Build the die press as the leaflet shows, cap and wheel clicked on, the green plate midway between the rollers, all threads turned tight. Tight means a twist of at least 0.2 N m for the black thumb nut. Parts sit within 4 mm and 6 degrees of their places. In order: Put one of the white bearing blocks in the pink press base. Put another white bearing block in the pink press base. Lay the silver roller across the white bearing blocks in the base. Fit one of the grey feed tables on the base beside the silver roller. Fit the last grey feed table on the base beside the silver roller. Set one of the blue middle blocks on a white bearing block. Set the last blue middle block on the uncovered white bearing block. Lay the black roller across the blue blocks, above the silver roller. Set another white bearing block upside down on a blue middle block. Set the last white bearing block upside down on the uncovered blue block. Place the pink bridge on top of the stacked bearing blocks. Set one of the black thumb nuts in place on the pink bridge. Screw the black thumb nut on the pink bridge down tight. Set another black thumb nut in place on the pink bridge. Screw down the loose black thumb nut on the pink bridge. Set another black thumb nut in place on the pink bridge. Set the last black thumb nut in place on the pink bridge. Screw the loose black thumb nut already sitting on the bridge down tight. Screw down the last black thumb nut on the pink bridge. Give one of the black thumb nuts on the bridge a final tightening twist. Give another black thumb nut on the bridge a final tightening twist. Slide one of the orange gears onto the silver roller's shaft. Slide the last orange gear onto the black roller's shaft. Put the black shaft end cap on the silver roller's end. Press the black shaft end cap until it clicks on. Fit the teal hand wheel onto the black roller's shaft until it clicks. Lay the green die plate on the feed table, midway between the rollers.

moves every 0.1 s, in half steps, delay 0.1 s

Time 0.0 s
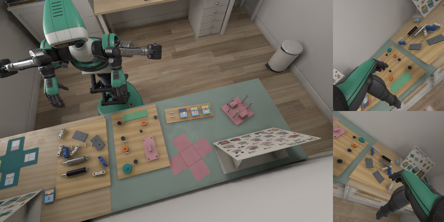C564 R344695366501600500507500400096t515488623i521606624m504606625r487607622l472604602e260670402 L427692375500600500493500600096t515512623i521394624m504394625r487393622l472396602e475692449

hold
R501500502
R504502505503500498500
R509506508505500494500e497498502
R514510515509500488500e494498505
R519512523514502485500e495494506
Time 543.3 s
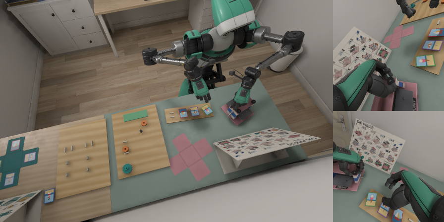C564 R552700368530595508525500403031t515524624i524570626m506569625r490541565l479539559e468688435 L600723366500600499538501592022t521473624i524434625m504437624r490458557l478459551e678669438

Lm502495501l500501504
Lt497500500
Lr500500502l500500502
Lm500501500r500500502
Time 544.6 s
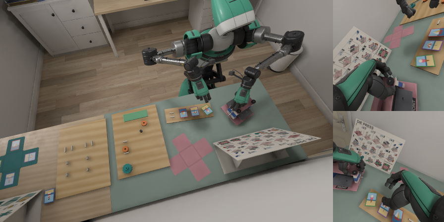C564 R552700368530595508525500403031t515524624i524570626m506569625r490541565l479539559e468688435 L600723366500600499538501592033t515478624i524429625m506429625r490459566l479461559e678669438

L500472500
L500458500500498500500i500501500
L502456499500490500500
L502462496500482500500e486476505
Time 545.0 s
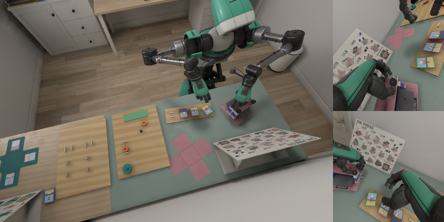C564 R552700368530595508525500403031t515524624i524570626m506569625r490541565l479539559e468688435 L600718366500600499537501593033t515478624i524429625m506429625r490459566l479461559e678667438

L504480492500474500500e480474503
L507494490500468500500i500499500e477478499
L507504490500464500500e476482498
L507506490500462500500
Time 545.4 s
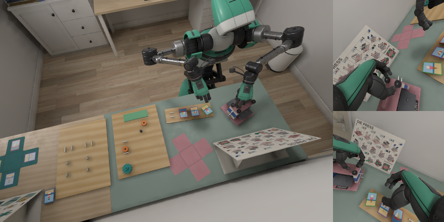C564 R552700368530595508525500403031t515524624i524570626m506569625r490541565l479539559e468688435 L601713364500600499520501598033t515478624i524430625m506429625r490459566l479461559e674662439

L507506490500462500500
L507506490500462500500
L507506490500462500500
L507504490499462498500
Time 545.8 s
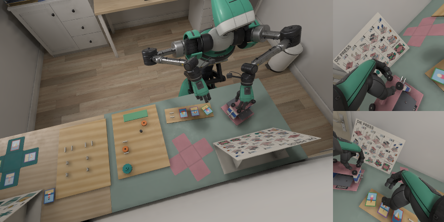C564 R552700368530595508525500403031t515524624i524570626m506569625r490541565l479539559e469688435 L602714362500600500495500600034t515478624i524429625m506429625r490459566l479461559e669660438

L507504490499462498500e464490492
L507506490500462500500e461490491
L507506490500464500500
L507506490500464500500
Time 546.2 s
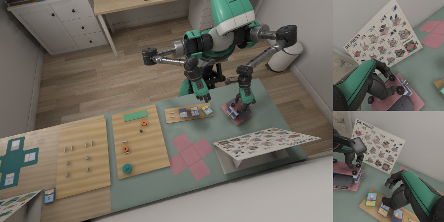C564 R552700368530595508525500403031t515524624i524570626m506569625r490541565l479539559e468688435 L604716359500600500463500593034t515478624i524429625m506429625r490459566l479461559e662658436

L507506490500462500500
L507508490502462499500
L507506490502464499500
L506504491500468500500
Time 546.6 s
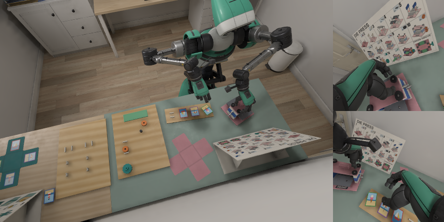C564 R552700368530595508525500403031t515524624i524570626m506569625r490541565l479539559e468688435 L606717357500600500439500579034t515477624i524429625m506429625r490459566l479461559e654659433

L505504494500476500500
L504502495499484498500
L502500499499492498500
L500500500
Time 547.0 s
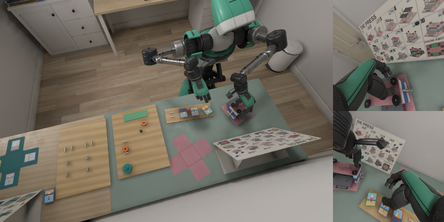C564 R552700368530595508525500403031t515524624i524570626m506569625r490541565l479539559e468688435 L607718355500600500425500566034t515478624i524429625m506429625r490459566l479461559e649661431

L500500500500500500500
hold
hold
L499514498
L500526497t500498500i500503500m500503500e506522488
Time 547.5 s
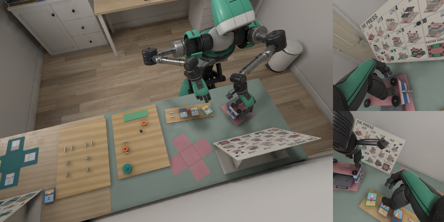C564 R552700368530595508525500403031t515524624i524570626m506569625r490541565l479539559e468688435 L607718355500600500424500565034t515478624i524429625m506429625r490459566l479461559e648661431

L500526497501498502500t500492500i500509500m500508500
L502516499t500497500i500504500m500503500
L500506500500502500500t501488497i499506498m500505498r500500499l500500499
L498502501500506500500t502474491i498512496m499512495r500500497l500500498
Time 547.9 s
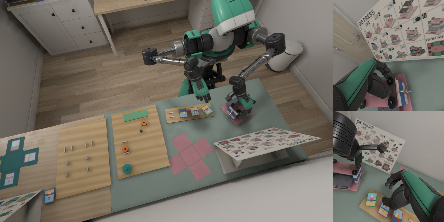C564 R552701368530595508525500403031t515524624i524570626m506569625r490541565l479539559e468688435 L607723354500600500424499565023t515473624i524435626m506434625r490459566l479461559e649665429

L500500500500508500500t504460481i497519492m499519491l501500497
L502498499498514501500t505460480i497520492m499519491r500500497
L503498498500550500500i497520492r500500497l501499497
L503498498500586500500e581494522
